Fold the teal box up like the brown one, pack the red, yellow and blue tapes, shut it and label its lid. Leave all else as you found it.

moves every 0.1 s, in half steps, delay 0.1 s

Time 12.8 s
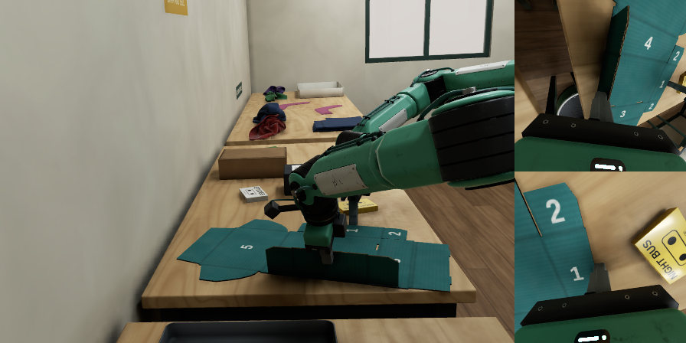C515 R559630571500600501534499594000e628548628 L530616488514591539529459586000e563532391

L520522551478502508500
L519528544483502504500e476494573
L512522526491500502500e485500550
L506510510
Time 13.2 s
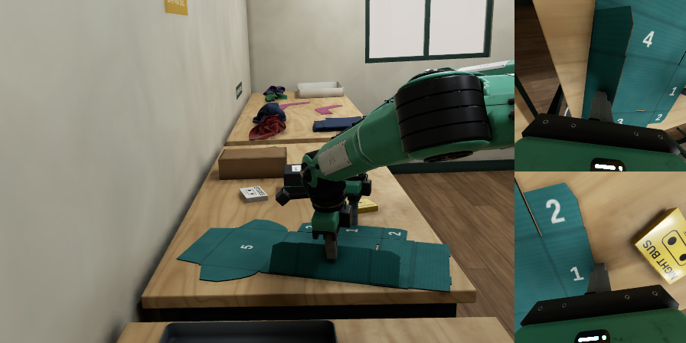C515 R559630571500600501533500594000e628548628 L534619500508598521532478592000e557529407

L505504503500500500500
L504506499
L495504475496500501500
L486506446493500504500
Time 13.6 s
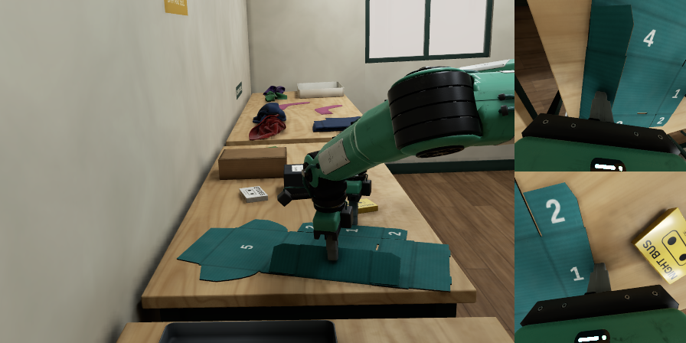C515 R559630571500600501533499594000e628548628 L534620501507598519532480593000e557528409

L482524439490500503500
R505504490 L485538452488500502500e500508500
R504504489 L495546478491500502500
R502502487 L502540499494500502500
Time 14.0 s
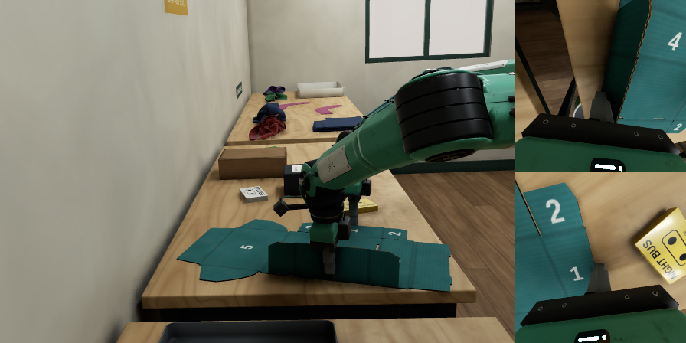C515 R559630571500600501533499594000e628548628 L531625490505599512532487594000e558529405

R502502487 L504524505
R502502487
hold
hold
